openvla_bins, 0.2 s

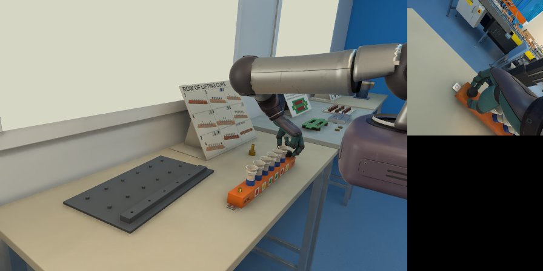R 315 59 1104, -7 95 29, 91 18 -38, 32, tips 15 23 124, 24 70 125, 7 70 125, -10 40 65, -21 39 59. Base. Camera 418, 6 -95 -29

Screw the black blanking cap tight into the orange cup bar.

128 128 127 133 55 106 86 128 128 128 128 128 128 128 128 128 128 129 128 128 128 129 128 128 128
